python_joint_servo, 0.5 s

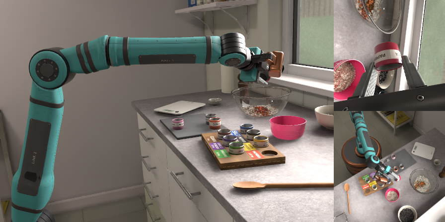R joints 35 12 81 53 50 17, 847 -373 214, 85 16 -49, 46 19 87, 43. Camera -75 -1156 410, 52 81 -25, 83 -56 -7
arm.servo_j([0.602, 0.211, 1.412, 0.932, 0.876, 0.299])
arm.gripper.move(0.043)

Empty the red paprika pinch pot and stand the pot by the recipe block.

arm.servo_j([0.748, 0.165, 1.489, 0.657, 0.907, -0.591])
arm.gripper.move(0.036)
